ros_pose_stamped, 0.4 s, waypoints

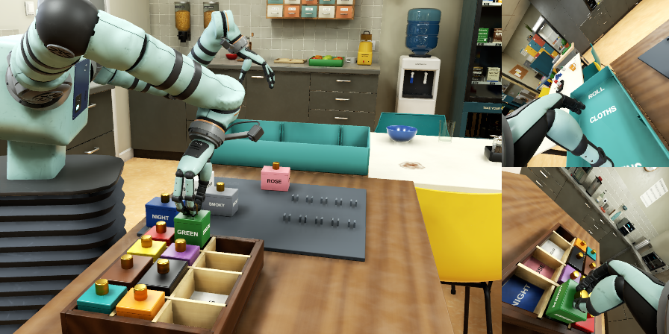R 366 -463 122, -3 -1 -100, -61 -79 2, 10, tips 11 27 105, 19 49 106, 4 50 106. L 565 242 240, 0 0 -100, -100 0 0, 81, tips 13 10 103, 18 -89 104, 3 -90 105. Base. Camera 357 -1286 438, 12 95 -28, 99 -12 1
right_pose: {position: {x: 0.3658, y: -0.4631, z: 0.1216}, orientation: {x: 0.947, y: -0.321, z: -0.011, w: 0.009}}
right_gripper: {position: 0.0102}
right_thumb: {thumb_x: 0.0111, thumb_y: 0.0267, thumb_z: 0.1049}
right_index: {index_x: 0.0192, index_y: 0.0486, index_z: 0.1060}
right_middle: {middle_x: 0.0037, middle_y: 0.0503, middle_z: 0.1063}
left_pose: {position: {x: 0.5652, y: 0.2422, z: 0.2401}, orientation: {x: 0.707, y: -0.707, z: -0.001, w: 0.001}}
left_gripper: {position: 0.0806}
left_thumb: {thumb_x: 0.0128, thumb_y: 0.0103, thumb_z: 0.1033}
left_index: {index_x: 0.0178, index_y: -0.0890, index_z: 0.1043}
left_middle: {middle_x: 0.0035, middle_y: -0.0895, middle_z: 0.1053}
base: {forward: 0.0000, left: 0.0000, turn_left: 0.000}

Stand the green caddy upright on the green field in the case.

right_pose: {position: {x: 0.3658, y: -0.4631, z: 0.0956}, orientation: {x: 0.947, y: -0.321, z: -0.010, w: 0.008}}
right_gripper: {position: 0.0000}
right_thumb: {thumb_x: 0.0115, thumb_y: 0.0384, thumb_z: 0.1014}
right_index: {index_x: 0.0182, index_y: 0.0428, index_z: 0.1041}
right_middle: {middle_x: 0.0039, middle_y: 0.0437, middle_z: 0.1034}
left_pose: {position: {x: 0.5656, y: 0.2429, z: 0.2399}, orientation: {x: 0.707, y: -0.707, z: -0.001, w: 0.000}}
base: {forward: 0.0003, left: 0.0007, turn_left: 0.000}
